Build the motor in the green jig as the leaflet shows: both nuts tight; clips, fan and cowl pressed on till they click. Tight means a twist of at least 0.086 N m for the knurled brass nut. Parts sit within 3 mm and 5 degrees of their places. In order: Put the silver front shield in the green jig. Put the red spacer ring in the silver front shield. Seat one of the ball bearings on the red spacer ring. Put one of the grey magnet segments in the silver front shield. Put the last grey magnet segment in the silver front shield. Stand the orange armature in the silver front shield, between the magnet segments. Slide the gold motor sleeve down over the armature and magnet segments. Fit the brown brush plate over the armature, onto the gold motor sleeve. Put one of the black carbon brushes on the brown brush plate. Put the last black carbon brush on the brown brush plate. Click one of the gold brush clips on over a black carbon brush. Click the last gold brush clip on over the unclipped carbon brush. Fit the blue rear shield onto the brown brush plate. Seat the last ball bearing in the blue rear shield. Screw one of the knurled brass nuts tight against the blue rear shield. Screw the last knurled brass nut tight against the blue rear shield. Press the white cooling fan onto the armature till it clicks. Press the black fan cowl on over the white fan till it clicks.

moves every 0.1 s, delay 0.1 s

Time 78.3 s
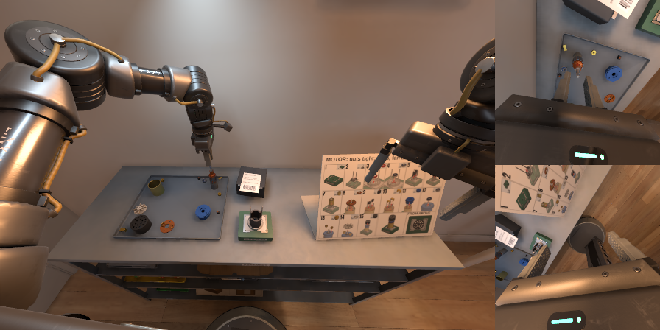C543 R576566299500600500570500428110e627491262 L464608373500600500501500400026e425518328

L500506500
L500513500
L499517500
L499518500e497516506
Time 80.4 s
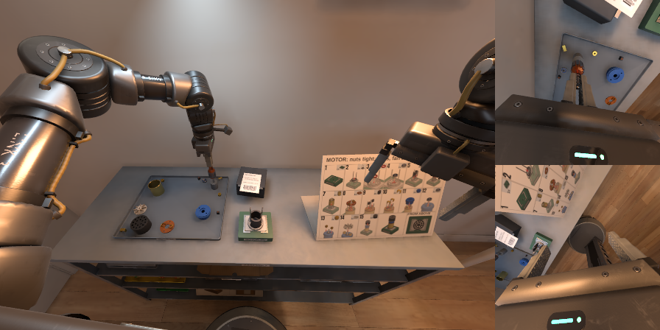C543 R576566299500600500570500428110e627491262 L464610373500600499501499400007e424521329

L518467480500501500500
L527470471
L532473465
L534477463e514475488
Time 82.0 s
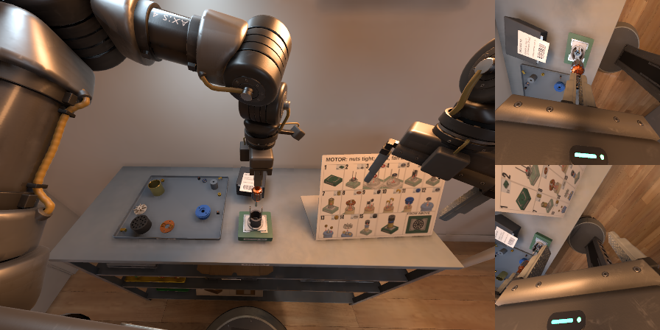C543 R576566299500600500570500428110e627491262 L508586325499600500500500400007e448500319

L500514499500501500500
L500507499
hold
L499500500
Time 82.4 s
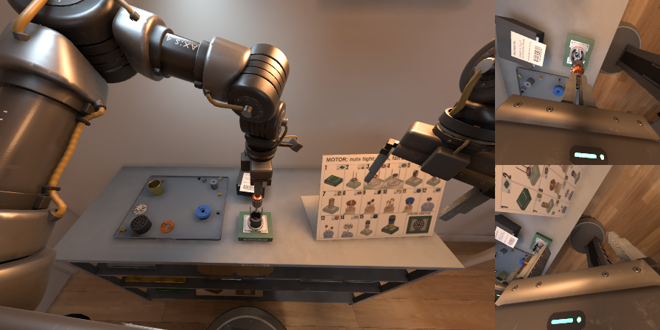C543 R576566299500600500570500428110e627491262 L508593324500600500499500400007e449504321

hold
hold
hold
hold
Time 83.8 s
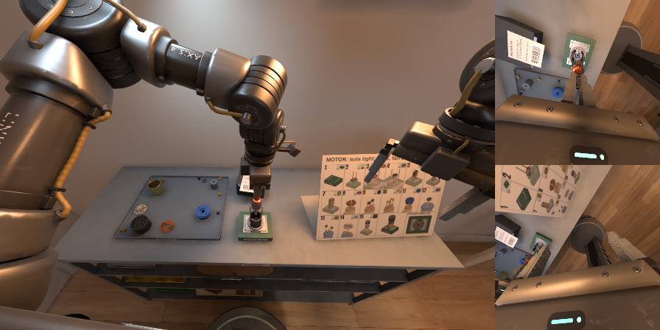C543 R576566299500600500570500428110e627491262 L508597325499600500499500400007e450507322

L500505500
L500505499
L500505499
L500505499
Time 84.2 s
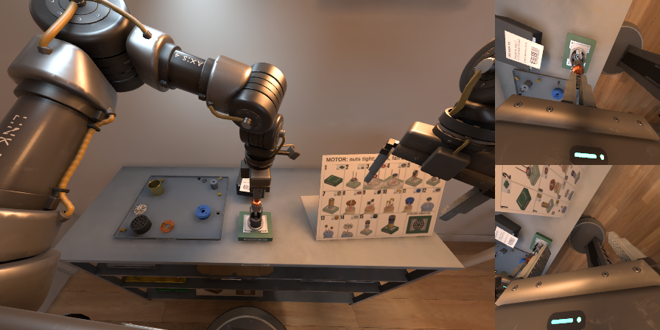C543 R576566299500600500570500428110e627491262 L508599325499600500499500400007e450508323

L500505500
L500505500
L500505500
L500505500
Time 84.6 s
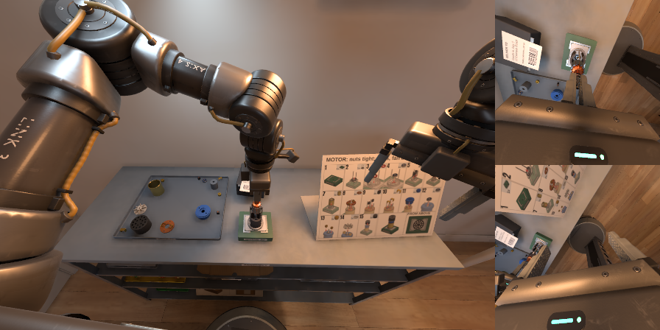C543 R576566299500600500570500428110e627491262 L508601325500600500499500400007e450510324

L500505500
L499505500
L499505500
L500505500
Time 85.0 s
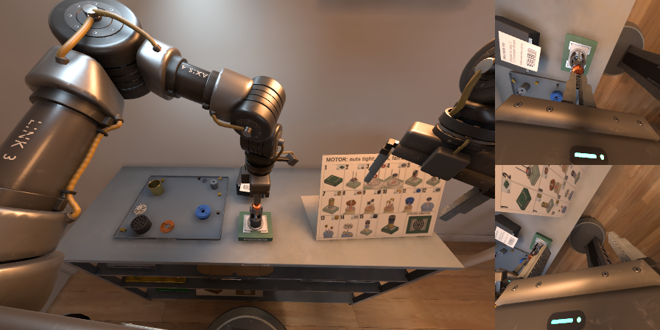C543 R576566299500600500570500428110e627491262 L508604325499600500499500400007e451512325

L500505499
L500505499
L500505500
L500505500
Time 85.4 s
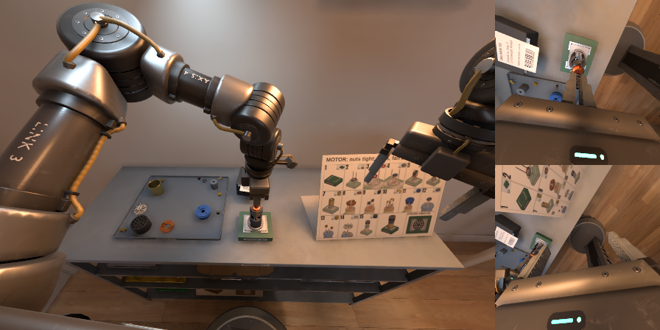C543 R576566299500600500570500428110e627491262 L508606324499600500499500400007e451513326

L500505500
L499505500
L499505500
L500505499
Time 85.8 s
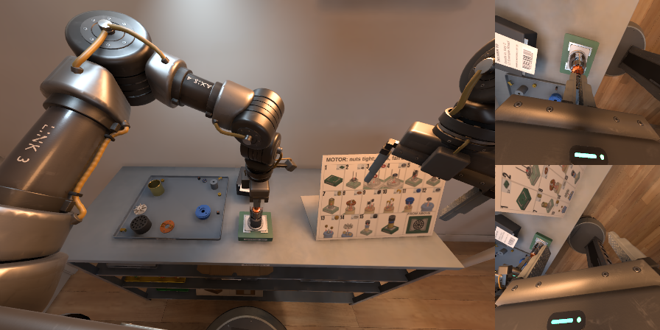C543 R576566299500600500570500428110e627491262 L508609325499600500499500400007e452515327

L500505499
L500505500
L500505500
L500505500
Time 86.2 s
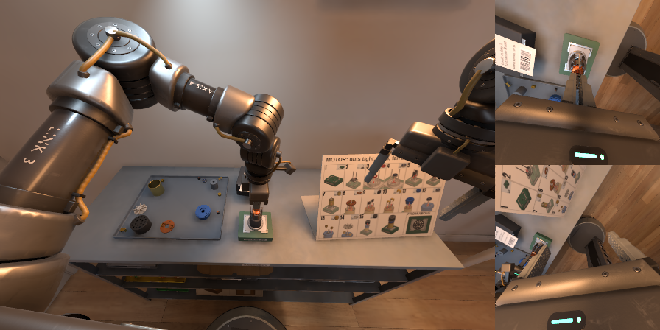C543 R576566299500600500570500428110e627491262 L508611324499600500499500400007e452517327

L500505500
L500505500
L500505499
L500505499
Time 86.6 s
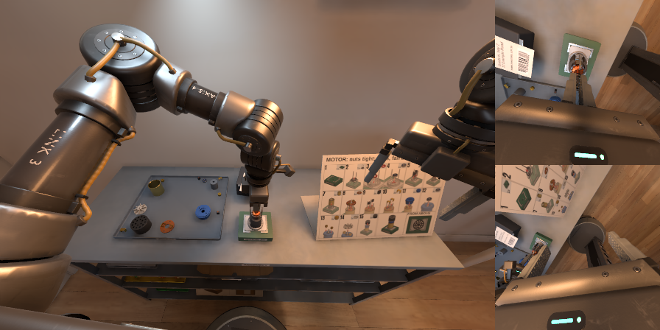C543 R576566299500600500570500428110e627491262 L508614325499600500499500400007e453519328

L500505499
L500505500
L500504500e501500500
L500502500e500499500
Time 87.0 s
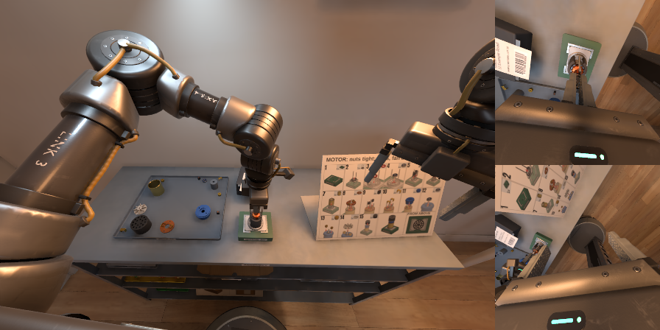C543 R576566299500600500570500428110e627491262 L508616324499600500499500400007e453521329

Le500499500
L499500500
hold
hold
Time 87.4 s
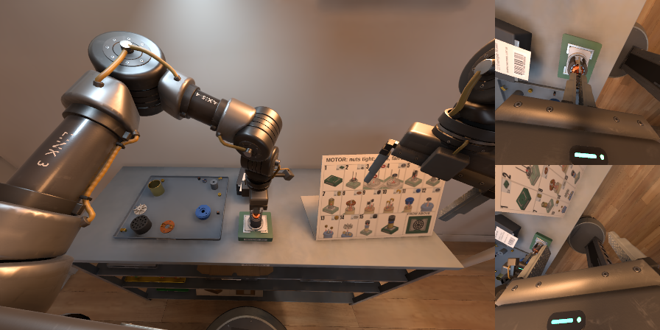C543 R576566299500600500570500428110e627491262 L508617325500600500499500400007e453521329

L500501500500500500517
hold
hold
hold
hold
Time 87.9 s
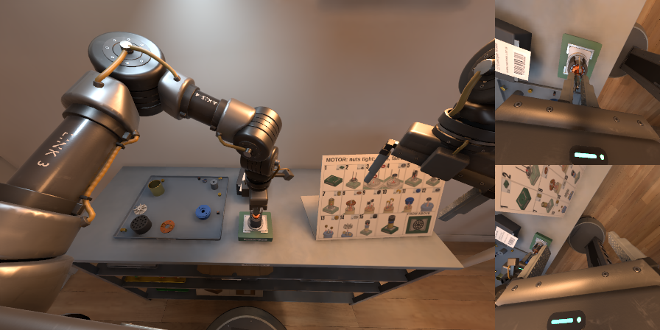C543 R576566299500600500570500428110e627491262 L508618325500600500499500400021e453521329

hold
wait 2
L500494500
L500488500
L499479500
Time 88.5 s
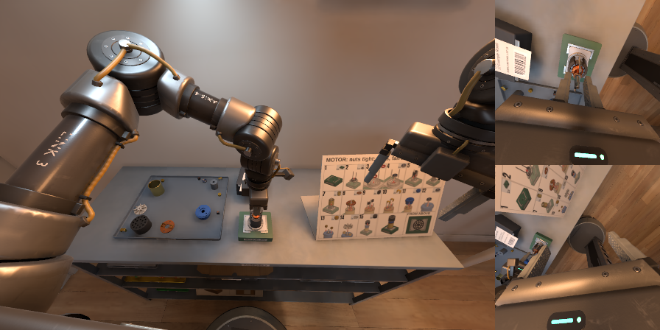C543 R576566299500600500570500428110e627491262 L508616325500600500499500400024e453520329

L497475500
L488480505
L476490509
L462498515
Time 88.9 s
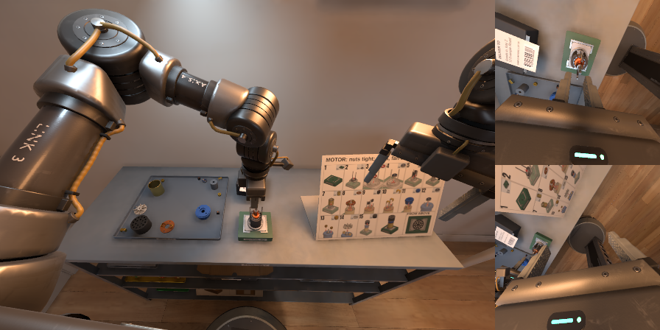C542 R576566299500600500570500428110e627491262 L505608326500600500499500400024e449515327

L453501519500500500540e456498501
L449503520500500500540e453499499
L448505520500500500540e453501497
L447506520499499500530e452505496
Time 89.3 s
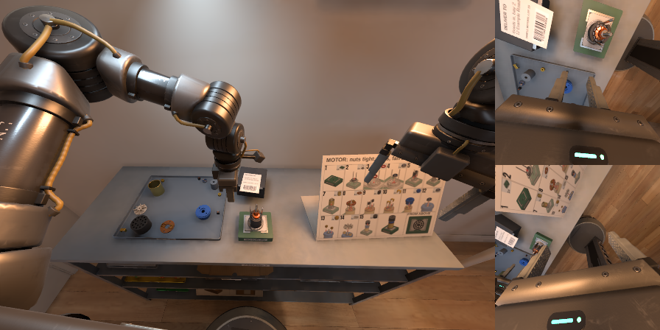C543 R576566299500600500570500428110e627491262 L486608334500600500499500400044e432514327

L447507520
L448508520
L447508521
L447509521
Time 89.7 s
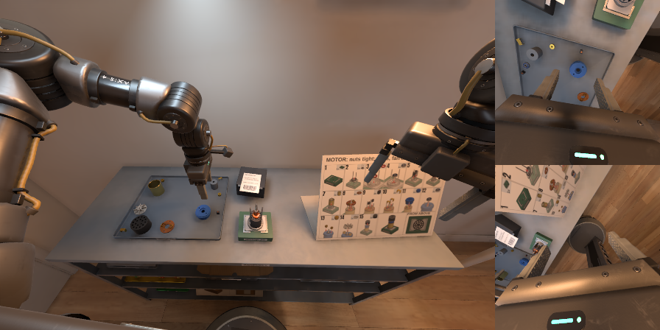C543 R576566299500600500570500428110e627491262 L464612342500600499500499400067e412517325

L448509520
L449510520
L448511520501499501500e471508488
L448512520
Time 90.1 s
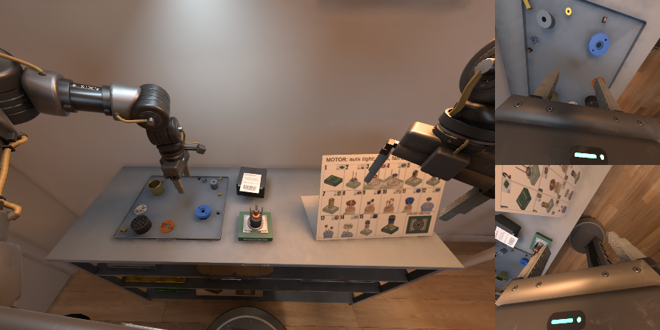C543 R576566299500600500570500428110e627491262 L442616351500600499500499400067e396521321

L449512521e473517490
L449514520e475521492
L450516520
L452517519
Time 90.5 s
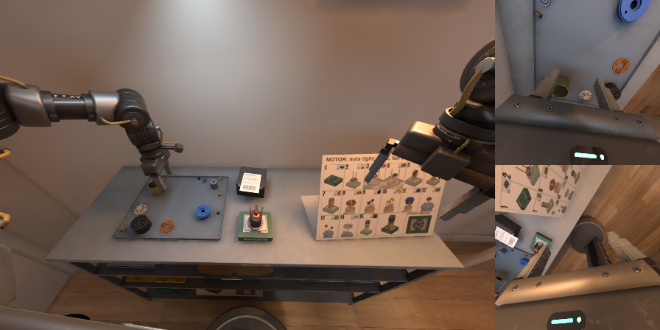C543 R576566299500600500570500428110e627491262 L420621359500600500500500400067e385527316

L458517517e488519497
L468517513e491520499
L479515508
L489511504
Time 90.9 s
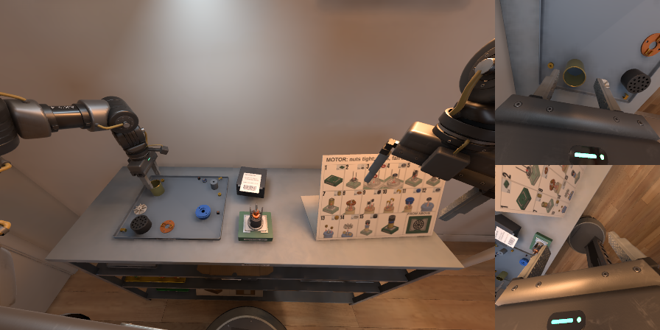C543 R576566299500600500570500428110e627491262 L405628365500600499501499400067e380535315

L496507502
hold
hold
hold
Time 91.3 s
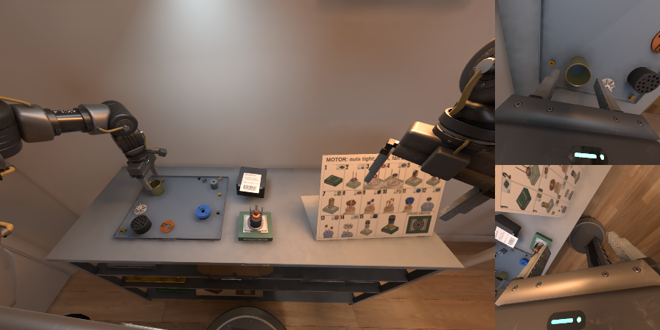C543 R576566299500600500570500428110e627491262 L402631367500600500501500400067e379537315

hold
L500502500
L501505499
L501510499
L501514499
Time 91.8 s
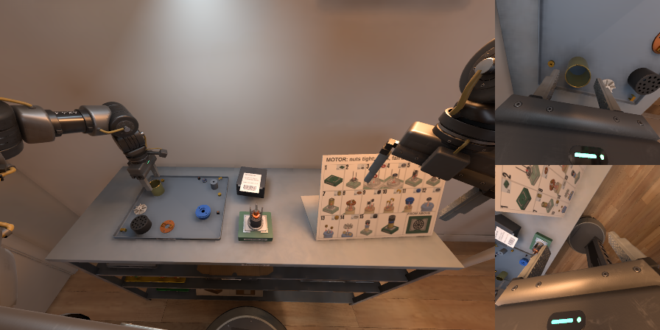C543 R576566299500600500570500428110e627491262 L403632366499600500501500400067e379538315

L500514500e499514502
L500512500e498514501
L500508500
L500505500
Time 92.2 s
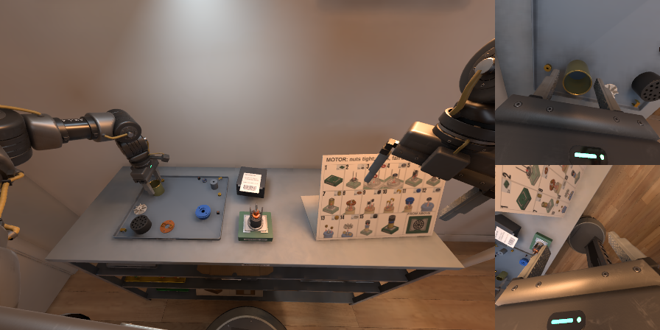C543 R576566299500600500570500428110e627491262 L403638366500600500500500400067e379542316

hold
hold
L500500500500500500460
L500500500500500500460
L500500500500500500460
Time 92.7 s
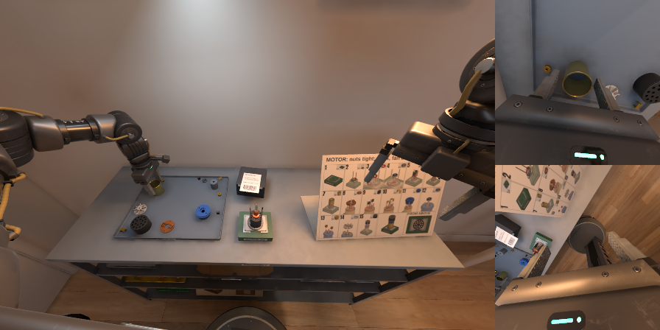C543 R576566299500600500570500428110e627491262 L403639366499600500501500400067e379543316

L500499500500500500460
L500499500500500500490
L500499500500500500490
L500500500500500500490
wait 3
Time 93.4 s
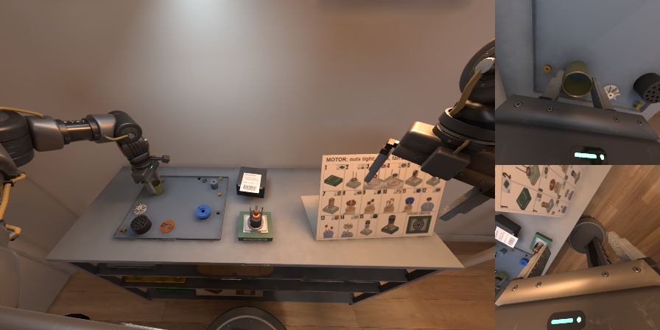C543 R576566299500600500570500428110e627491262 L403639366499600500501500400049e379543316

hold
L503496498
L508491497
L517485494
L526481490
L536478486
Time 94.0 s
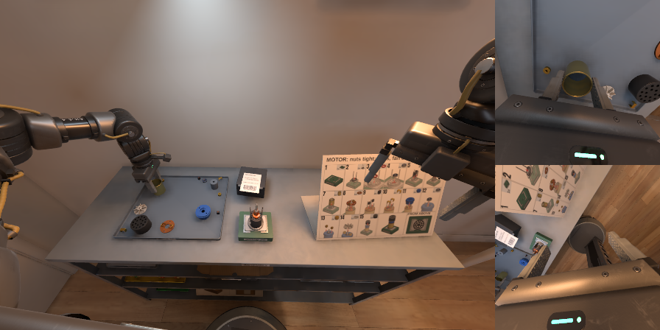C543 R576566299500600500570500428110e627491262 L405637365499600500501500400049e379542316

L543477483
L547476482
L547477481e517484508
L548477481e524475509
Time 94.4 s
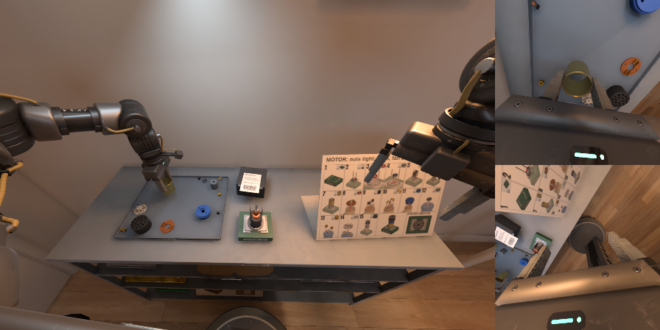C543 R576566299500600500570500428110e627491262 L423627359499600500501500400049e383536318

L549477481e527474509
L549478481e529479510
L549479481e529483510
L549479481499501499500e533478508
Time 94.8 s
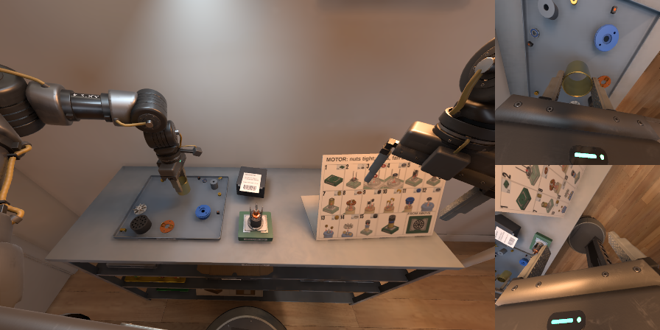C543 R576566299500600500570500428110e627491262 L443617351499600500501500400049e394527322

L548480481e538475506
L549480480e539476505
L549481480e539482505
L549482481e540485504
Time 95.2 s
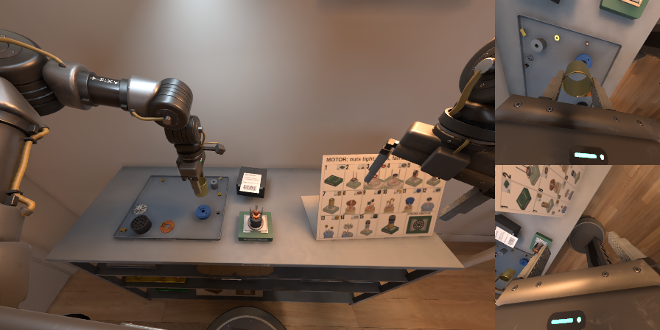C543 R576566299500600500570500428110e627491262 L460610344500600500500500400049e409518324

L549483481
L549483481500501500500
L550484480
L550486480
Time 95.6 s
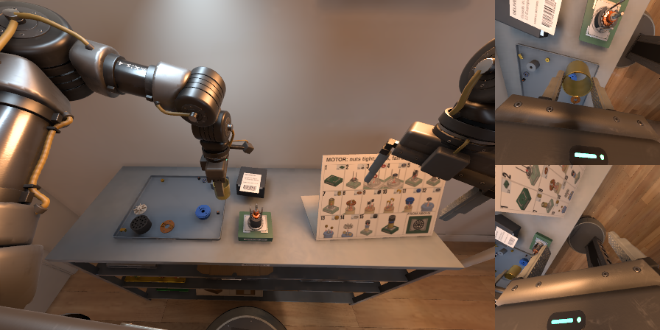C543 R576566299500600500570500428110e627491262 L484602334500600500499500400049e426512326

L548489481
L542495484
L532501488
L519509492
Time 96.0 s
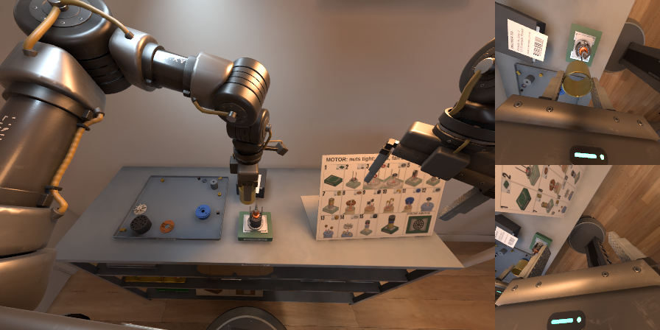C543 R576566299500600500570500428110e627491262 L503598327499600500499500400049e444509325

L508514496
L502513499
L500507500
L499503500
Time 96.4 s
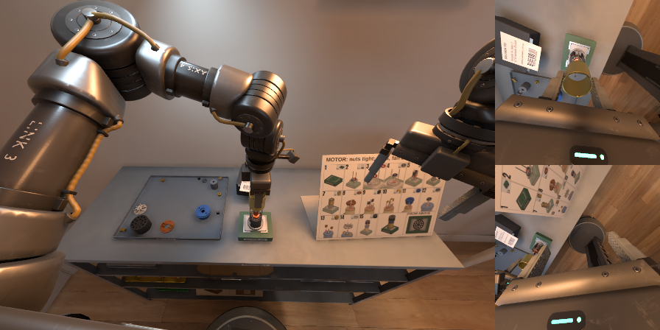C543 R576566299500600500570500428110e627491262 L509602324500600499499499400049e450513326

hold
hold
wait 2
L500499500
hold
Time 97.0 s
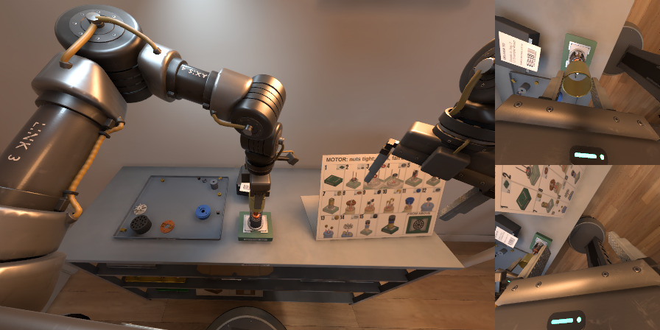C543 R576566299500600500570500428110e627491262 L509603325500600500499500400049e450513326

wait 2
L500501500
L500502500
L500504499
L499505499
L499506500
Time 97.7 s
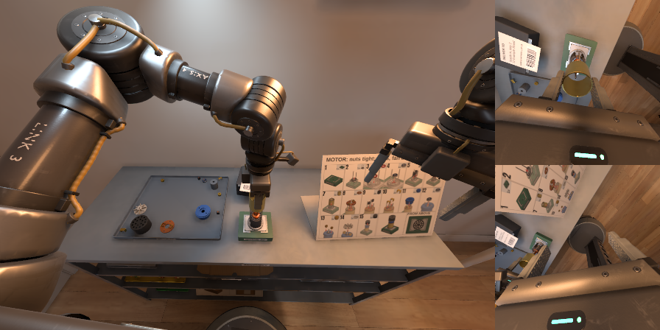C543 R576566299500600500570500428110e627491262 L509604325500600500499500400049e451514326

L500505500e501500500
L500505500
L500505500
L500505500
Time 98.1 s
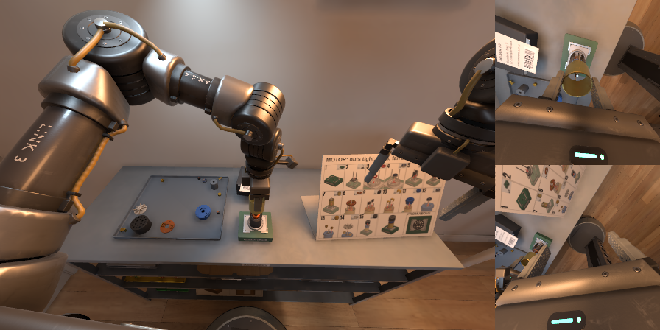C543 R576566299500600500570500428110e627491262 L509607324500600500499500400049e451515327

L500505500
L500506500
L500506499
L500505499
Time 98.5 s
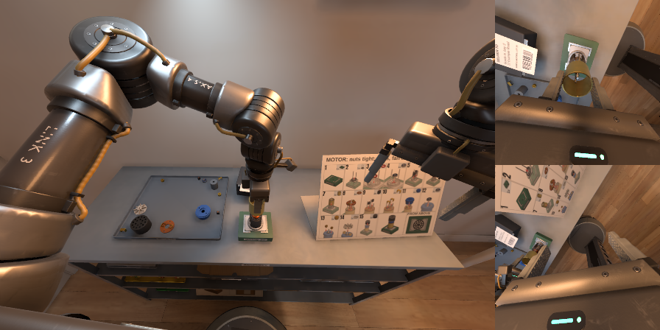C543 R576566299500600500570500428110e627491262 L509609325500600499499499400049e452517327

L500505500
L499505500
L499505500
L500505500
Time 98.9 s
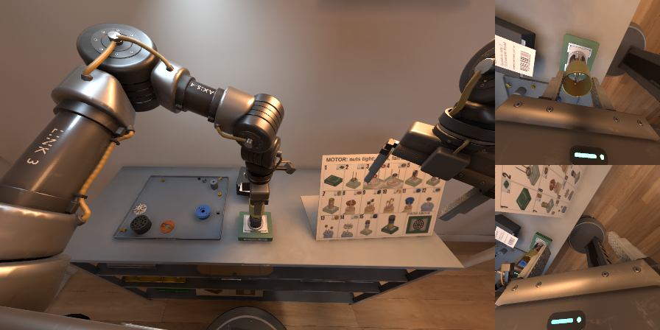C543 R576566299500600500570500428110e627491262 L508612325500600500499500400049e452518328

L500506500
L500506500
L500505500
L500505500
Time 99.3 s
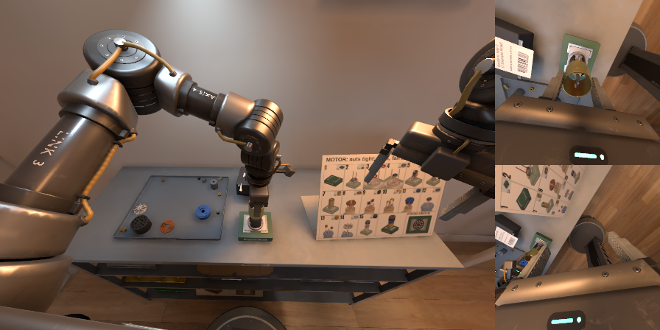C543 R576566299500600500570500428110e627491262 L508614325500600500499500400049e452520329

L500505499
L500505499
L500505500
L500506500
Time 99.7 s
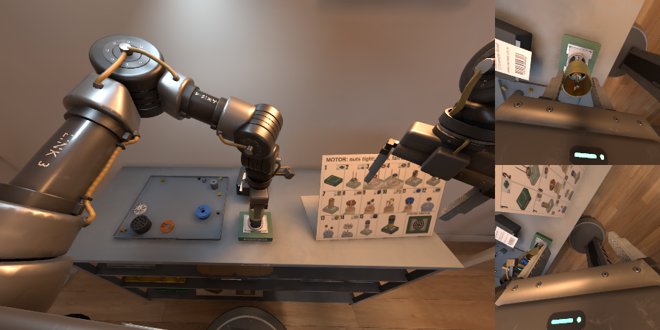C543 R576566299500600500570500428110e627491262 L509617324500600500499499400049e453522329

L500506500
L500505500
L499505500
L499505499
